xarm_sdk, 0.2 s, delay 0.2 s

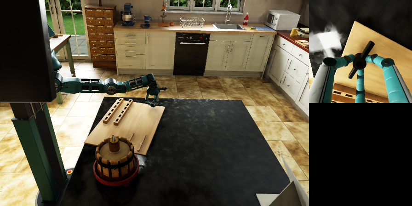R 663 273 58, 0 0 -100, -27 -96 0, 27, tips 0 -25 152, 18 10 152, -17 10 152. Base. Camera 754 -1160 952, -5 85 -53, 100 7 2
arm.set_servo_cartesian([662.8, 272.8, 57.9, 180.0, 0.0, -15.5])
arm.set_gripper_position(153)
arm.move_thumb(0.0, -24.8, 152.0)
arm.move_index(17.5, 10.1, 151.7)
arm.move_middle(-17.1, 9.9, 152.1)
base.move(0.0, 0.0, 0.0)

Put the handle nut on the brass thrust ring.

arm.set_servo_cartesian([662.4, 273.3, 105.3, 180.0, -0.1, -15.6])
arm.set_gripper_position(66)
arm.move_thumb(0.0, 5.2, 134.9)
arm.move_index(-17.5, -10.9, 124.7)
arm.move_middle(17.0, -11.2, 124.1)
base.move(-0.2, 0.0, 0.0)
